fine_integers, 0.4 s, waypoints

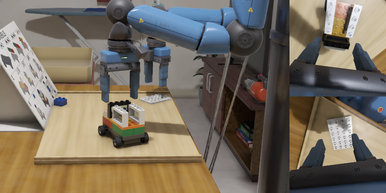R 275 -213 78, -1 0 -100, -60 80 0, 62. L 411 159 130, 0 0 -100, 91 41 0, 74. Base. Camera 450 1410 482, -8 -96 -27, -100 8 2
27536,-21253,7794,9959,-29721,10,6225,41119,15945,13034,-17122,-26323,-39,7445,0,0,0

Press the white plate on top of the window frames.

27722,-20335,5045,9967,-29743,8,6225,39253,23077,14967,-16981,-26395,-9,7445,13,9,0
